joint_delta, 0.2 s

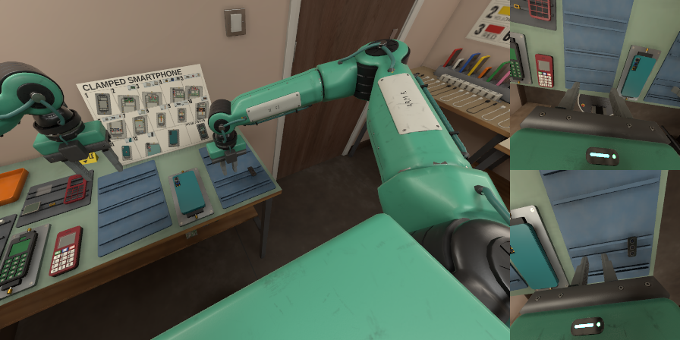R joints 102 36 -113 107 -85 72 -111, 555 -147 61, 1 1 -100, -1 -100 -1, 25. L joints 95 40 -84 103 -85 98 -116, 574 169 193, 0 0 -100, 0 -100 0, 58. Torso joints 582. Base. Camera 126 -34 550, 60 -29 -75, -44 -90 0

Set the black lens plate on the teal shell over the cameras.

R501570485517486503444500 L500500500499500501500500
